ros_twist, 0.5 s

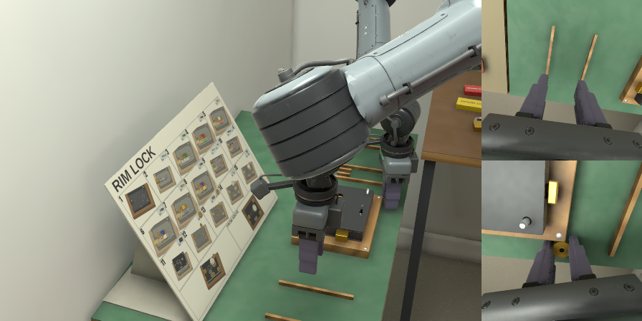R 189 -127 15, 0 0 -100, 29 -96 0, 23. L 283 250 131, 0 0 -100, 0 -100 0, 40. Base. Camera 124 1078 826, 27 -81 -52, -95 -31 -2

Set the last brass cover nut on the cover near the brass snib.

right_twist: {linear: {x: 0.003, y: 0.004, z: 0.134}, angular: {x: 0.00, y: 0.00, z: 0.22}}
right_gripper: {position: 0.000}
left_twist: {linear: {x: 0.000, y: 0.000, z: 0.000}, angular: {x: 0.00, y: 0.00, z: 0.00}}
left_gripper: {position: 0.040}
cmd_vel: {linear: {x: 0.000, y: 0.000}, angular: {z: 0.000}}
